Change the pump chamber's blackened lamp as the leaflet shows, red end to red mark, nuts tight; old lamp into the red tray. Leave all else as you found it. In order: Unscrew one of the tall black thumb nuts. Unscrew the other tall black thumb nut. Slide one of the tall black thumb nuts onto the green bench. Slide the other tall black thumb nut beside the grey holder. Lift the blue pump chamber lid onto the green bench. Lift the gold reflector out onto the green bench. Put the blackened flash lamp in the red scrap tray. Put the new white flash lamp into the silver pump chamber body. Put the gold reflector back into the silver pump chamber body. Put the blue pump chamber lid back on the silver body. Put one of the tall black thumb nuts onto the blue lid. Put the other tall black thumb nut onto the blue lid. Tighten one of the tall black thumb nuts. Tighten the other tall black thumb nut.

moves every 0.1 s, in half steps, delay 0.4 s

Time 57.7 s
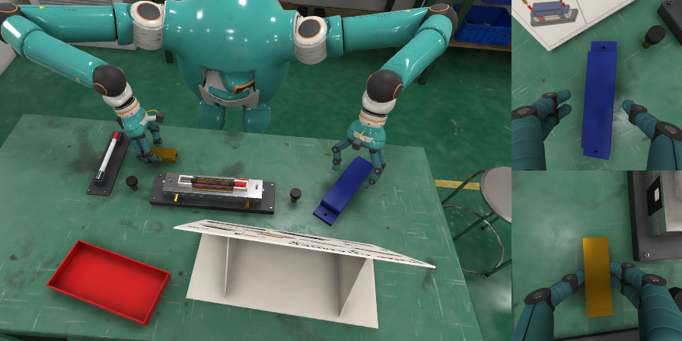C554 R437686393530594488493489401029t500477645i512523647m488522646e354620437 L569672371492594466421515560073t500546645i512455647m488455647e620612449

hold
hold
R500500500
hold
hold
hold
Rt500510497i500491498m500491498
Rt500503499i500497499m500497499
Rt500499500i500501500m500501500
Rt500498500i500502500m500502500
Rt500497500i500503500m500503500
Rt500496500i500505500m500505500
Rt500493500i500507500m500507500
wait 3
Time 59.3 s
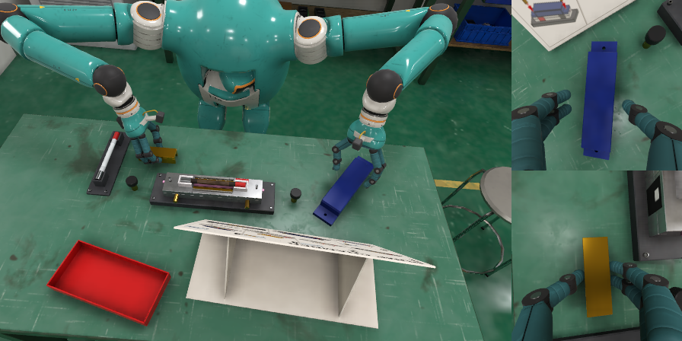C554 R437686393530594488493489401037t500473645i512527647m488526647e354620437 L569672371492594466421515560073t500546645i512455647m488455647e620612449

R500492500
R500464500
R500434500t500505500i500494500m500495500
R501414499t500512500i500487500m500488500
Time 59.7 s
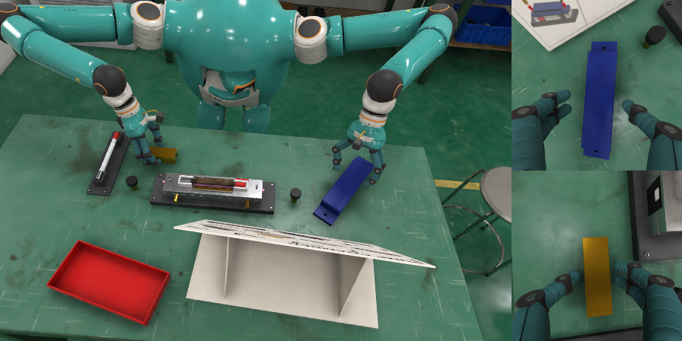C554 R437686393530594488493489401048t500467645i512532647m488532647e354620437 L569672371492594466421515560073t500546645i512455647m488455647e620612449

R510410493500500503500i500487500m500488500
R537428474500500506500t500512500i500488500m500487500
R561454456500500508500t500503499i500497499m500497499e556484409
R576478446500500511500t500508498i500493498m500494498e573484398
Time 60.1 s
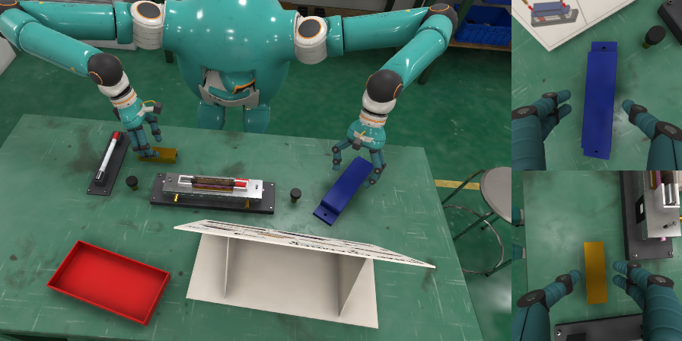C554 R437673393530594487492489401038t500472645i512527647m488527647e355617438 L569672371492594466421515560073t500546645i512455647m488455647e620612449

R582494443499500513500t500501500i500498500m500498500
R583500442497502511500t500506499i500494499m500494499
R585500440497502511500t500500502i500500501m500499501
R585500440497500511500t500503499i500497499m500498499
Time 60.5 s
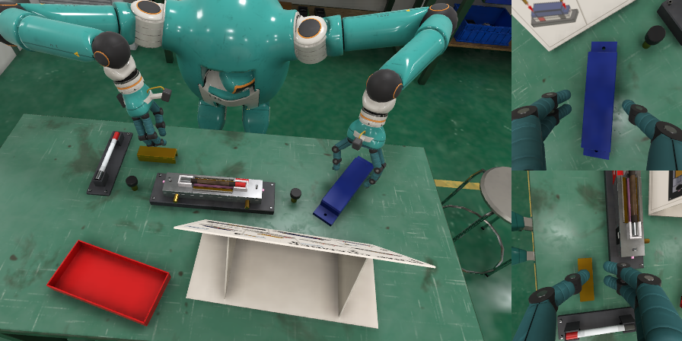C554 R449661384525596488493489401018t500482644i512517646m488517646e366613421 L569672371493594466421515560073t500546645i512455647m488455647e620612449

R582500443497500511500t500508497i500493498m500494498
R572502450497502508500t500499501i500501501m500501501e590488460
R557500460496502507500i500503501e575490473
R531500477t500495502e541494487
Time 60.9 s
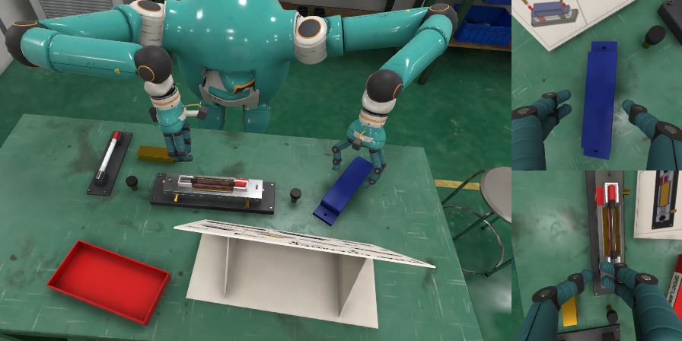C554 R467661371515598487494488401011t500485645i512513646m488514646e388612403 L569672371493594466421515560073t500546645i512455647m488455647e620612449

Re508500497
hold
R499500501
R500506500503500503500
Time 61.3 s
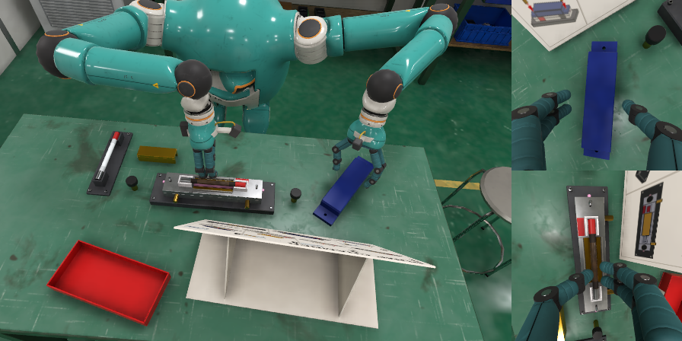C554 R480662363509599485494486401011t500485645i512514646m488514647e404610396 L569672371493594466421515560073t500546645i512455647m488455647e620612449

R501526499514500508500
R501544499523500514500
R501544499518500513500
R501536499511500508500
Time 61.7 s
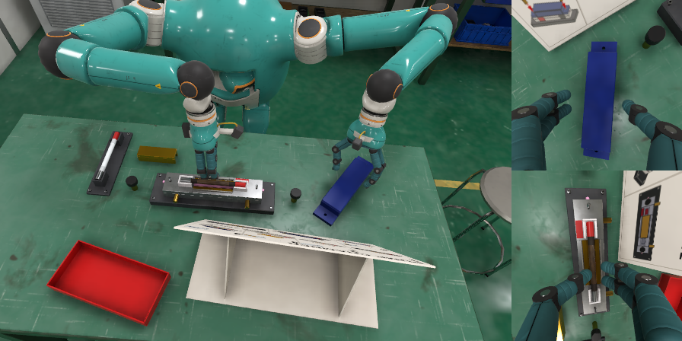C554 R479662363509599486494486401013t500485645i512514646m488514647e404611396 L569672371492594466421515560073t500546645i512455647m488455647e620612449

R500530500
R500524500
R500512500500500500500
hold
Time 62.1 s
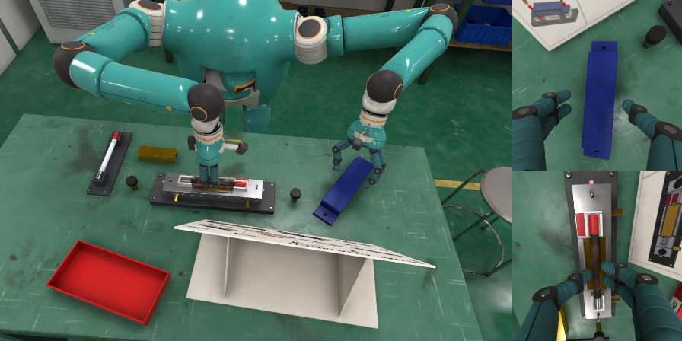C554 R480671363500600499494499400013t500485645i512514646m488514647e410616393 L569672371492594466421515560073t500546645i512455647m488455647e620612449

Rt500505500i500495500m500494500
hold
Rt500502500i500495500m500494499
Rt500503498i500498499m500497498
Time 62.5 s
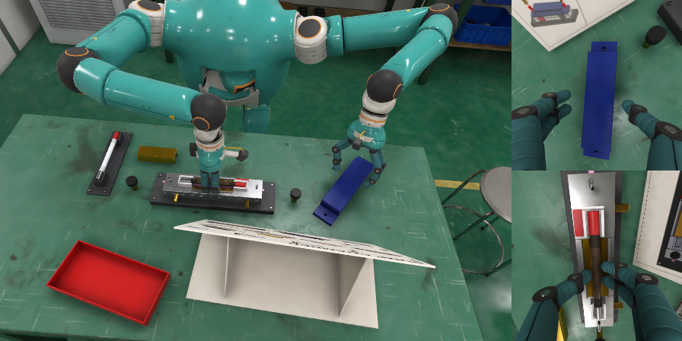C554 R480674363500600500494500400012t500485645i512514646m488514647e411617392 L569672371492594466421515560073t500546645i512455647m488455647e620612449

Rt500507497i500496498m500495497
Rt500511495i500494496m500493496
Rt500510496i500494497m500493497
R500490500t500510496i500493497m500492497
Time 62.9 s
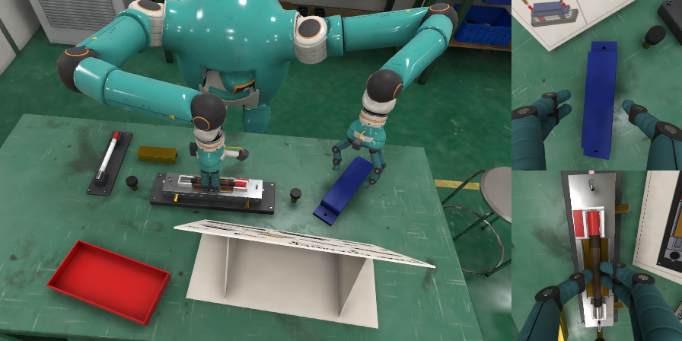C554 R480674363500600500494500400009t500486646i512512647m488512647e411617392 L569672371492594466421515560073t500546645i512455647m488455647e620612449

R499476499
R494454497
R484442490497500500500
R456458470493502501500e472476514
R425484453490502501500e453488516
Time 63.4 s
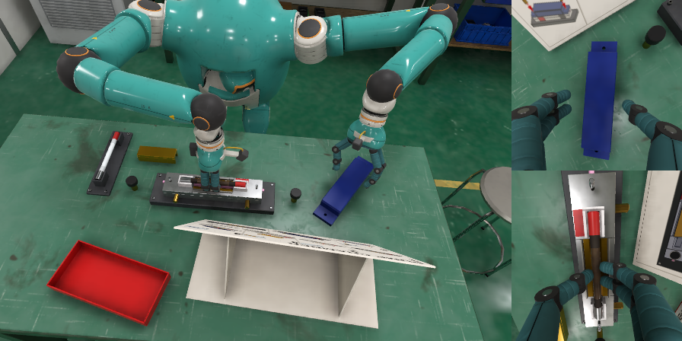C554 R480673363500600500494500400007t500487645i512512646m488511647e411616393 L569672371492594466421515560073t500546645i512455647m488455647e620612449

R412500444487502501500e442498518
R412506441487502501500
R414508439487502501500
R418508435487502501500
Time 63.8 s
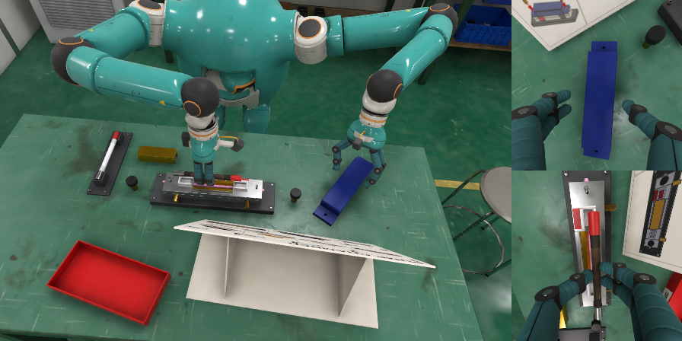C554 R473664358499600496494496400007t500487645i512512646m488511647e405612395 L569672371492594466421515560073t500546645i512455647m488455647e620612449

R424508429484502501500
R431508422484502501500
R439508417487502501500
R446506410487502501500e513510493
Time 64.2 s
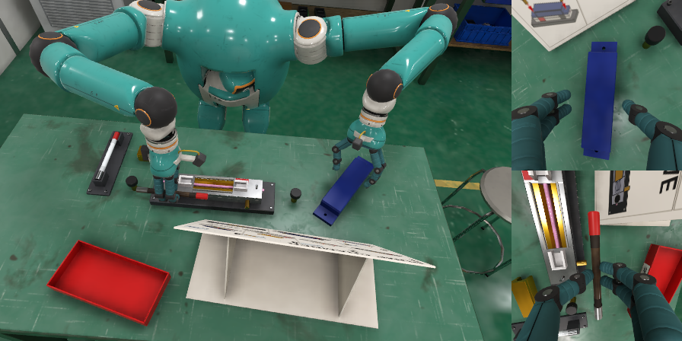C554 R453665344499599487492487401007t500487645i512512646m488511647e394614399 L569672371492594466421515560073t500546645i512455647m488455647e620612449

R455508407484502501500e527506484
R462506405484502501500
R467506411487502501500
R476506425489502500500
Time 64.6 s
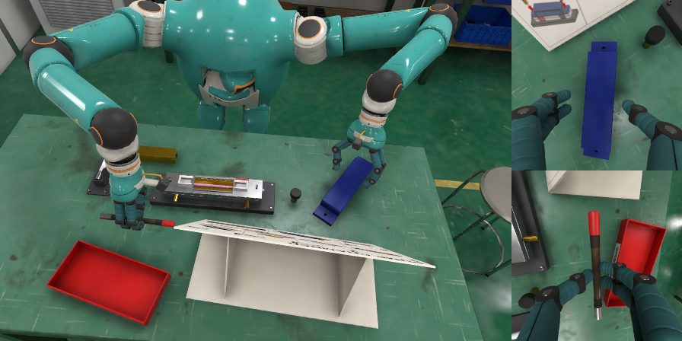C554 R438667326498597477491477403007t500487645i512512646m488511647e393617398 L569672371492594466421515560073t500546645i512455647m488455647e620612449

R487502459
hold
R501498499
hold
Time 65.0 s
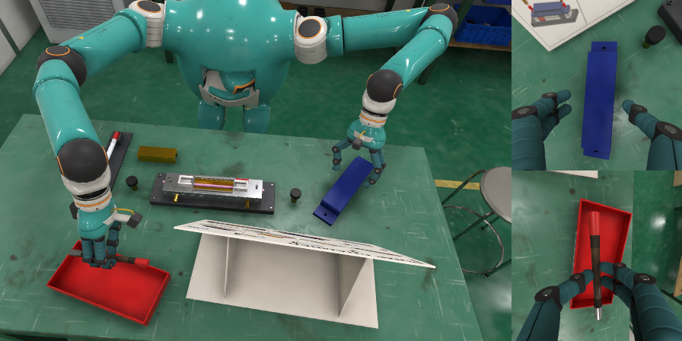C554 R429668306496595468490468406007t500487645i512512646m488511647e403621393 L569672371493594466421515560073t500546645i512455647m488455647e620612449

R503500500
hold
hold
R497520500
